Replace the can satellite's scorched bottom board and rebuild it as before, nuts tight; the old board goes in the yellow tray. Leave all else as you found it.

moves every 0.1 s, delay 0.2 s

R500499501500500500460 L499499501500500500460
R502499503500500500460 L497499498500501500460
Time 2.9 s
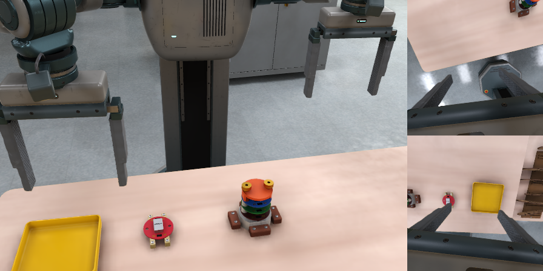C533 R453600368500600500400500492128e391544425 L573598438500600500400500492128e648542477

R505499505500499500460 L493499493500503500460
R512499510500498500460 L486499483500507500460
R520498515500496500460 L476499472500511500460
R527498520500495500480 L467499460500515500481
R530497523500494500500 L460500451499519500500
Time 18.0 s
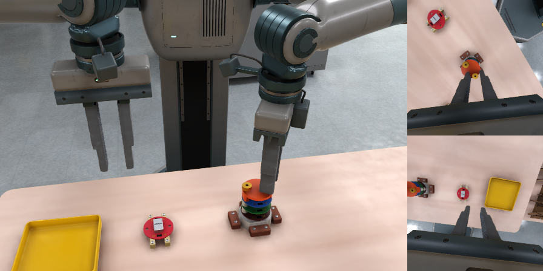C533 R467599378500600500401500483028e395544423 L530615384500600500542500591025e599540434

L500500501500576500500
L500500501500576500500
L500499501500576500500
L501499501500576500500
L500499502500576500500
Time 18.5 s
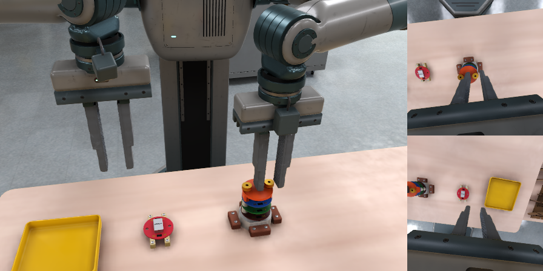C533 R467599378500600500401500483028e395544423 L530615384500600500599500512025e599543433

L500499501500576500500e498507498
L500499501500576500500
L500499501500576501500
L500499501500576501500
L500499501500576500500
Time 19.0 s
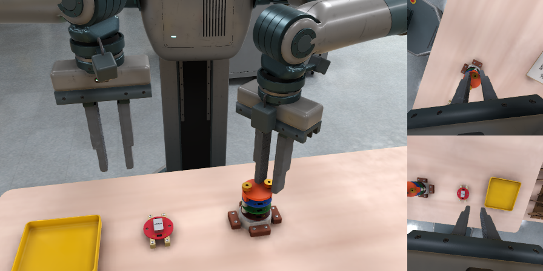C533 R467599378500600500401500483028e395544423 L530615384501600500563500422025e600545433

L501499501500576500500
L500499501500576500500e499506499
L500499501500576500500
L500499501500576500500
L500499501500576500500
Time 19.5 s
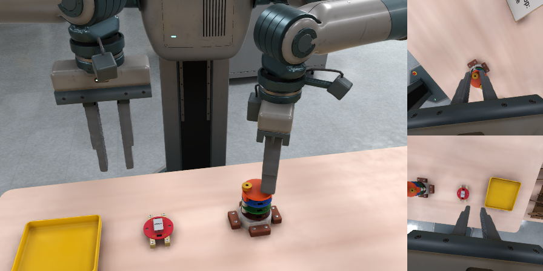C533 R467599378500600500401500483028e395544423 L530614384500600500467500406025e600548433

L500499501500576500500
L500499501500576500500e498503499
L501500501500576500500
L501499501500576500500
L500499501500576500500
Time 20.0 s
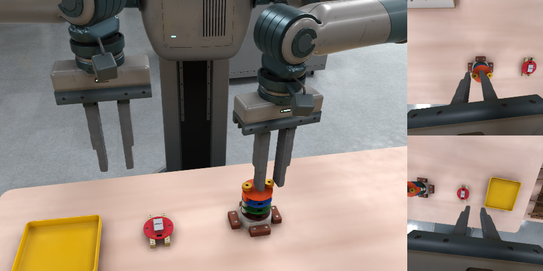C533 R467599378500600500401500483028e395544423 L530615384500600500402500479025e600550433

L500499501500573500500
L500499501500554500500
L500499501
hold
L500499501499505500500
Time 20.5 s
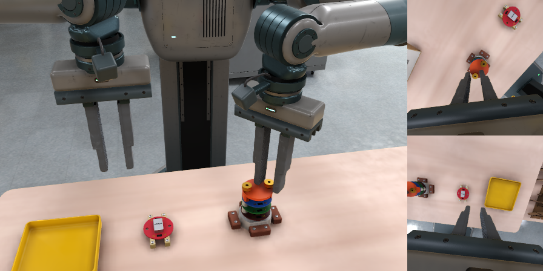C533 R467599378500600500401500483028e395544423 L530615384500600500423500564025e600551432

hold
hold
hold
L500499502500477500474
L500499502500455500500
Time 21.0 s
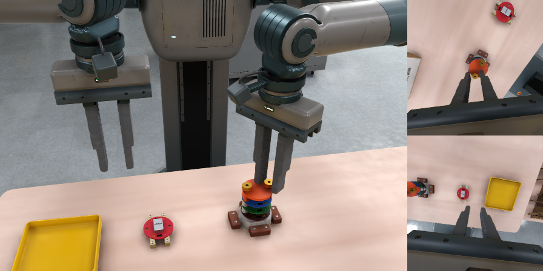C533 R467599378500600500401500483028e395544423 L530615384500600500429500570025e600551433

L500499502500437500500e499496500
L500499502500430500500
L500499501500427500500
L500499501500426500500
L500499501500426500500
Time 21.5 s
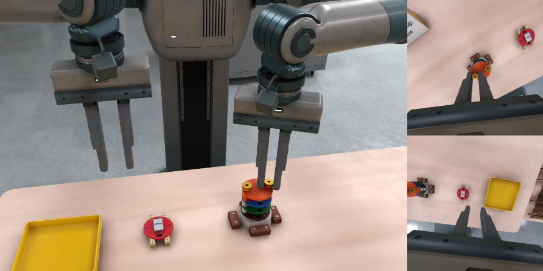C533 R467599378500600500401500483028e395544423 L530615384500600500401500514015e600550433

L500499501500426500500
L500499501500426500500e500496501
L500499501500425500500
L500499501500425500500
L500499501500425500500
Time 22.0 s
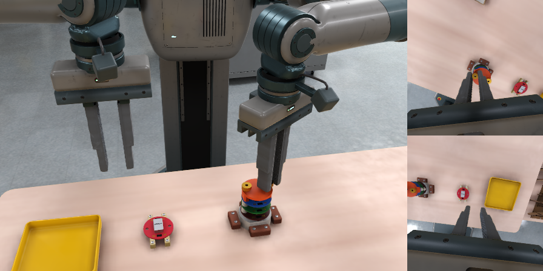C533 R467599378500600500401500483028e395544423 L530614384501600500434500425015e600549433

L500499501500426500500
L500499501499426500500
L500499501499426500500e500494501
L500499501499425500500
L500499501500425500500
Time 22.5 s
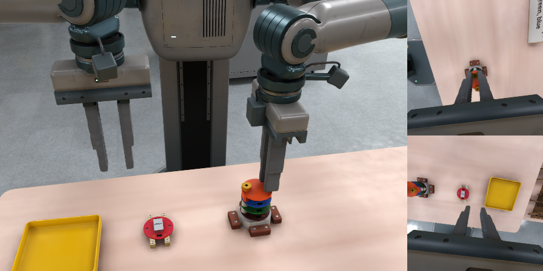C533 R467599378500600500401500483028e395544423 L530614384500600501528500404015e600547433

L501499501500425500500
L501499501500426500500
L501499501500426500500
L500499501500426500500e497491500
L500499501500426500500
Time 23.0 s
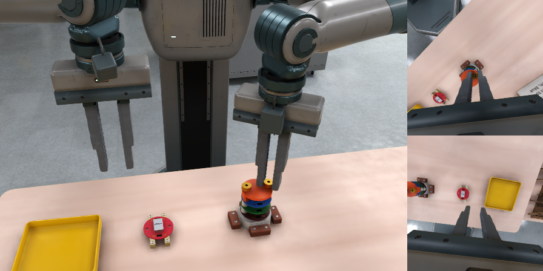C533 R467599378500600500401500483028e395544423 L530614384500600500596500471015e600545433

L500499501500426500500
L500499501500425500500
L500499501500425500500
L500499501500426500500
L500498501500430500500
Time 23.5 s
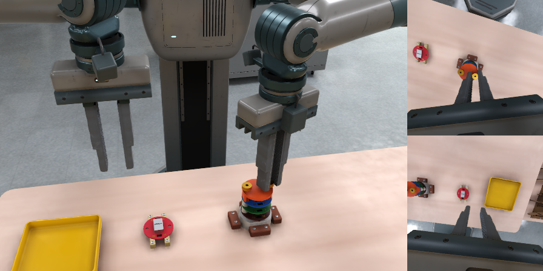C533 R467599378500600500401500483028e395544423 L530614384499600500577500564015e600541434

L500498501500436500500
L500497501500444500500
L501497501500454500500
L501497501500469500500
L501497501500483500500
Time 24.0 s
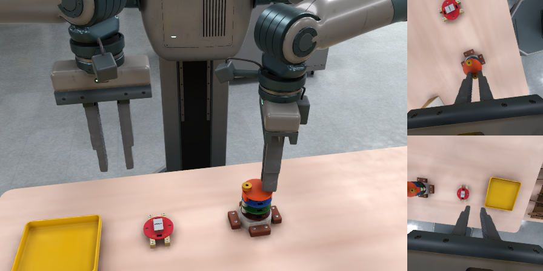C533 R467599378500600500401500483028e395544423 L530614384500600500499500600015e599538434

hold
hold
hold
hold
L500498501500522500510
L500499501500545500500
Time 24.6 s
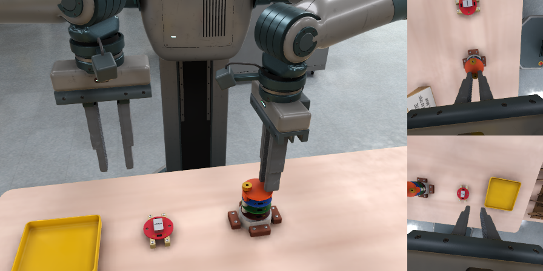C533 R467599378500600500401500483028e395544423 L530614384500600500479500598015e599538434

L500500502500564500500e498508497
L500501501500572500500
L500501501500575500500
L500500501500576500500
L500499501499576500500
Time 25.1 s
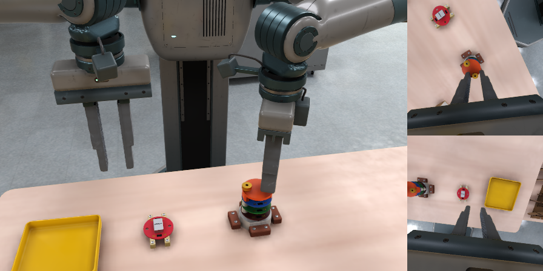C533 R467599378500600500401500483028e395543423 L530614384500600500533500595025e599539434

L500499501499576500500
L501499501499576500500
L501499502500576500500
L500499502500576500500
L500500501500576500500e498507498
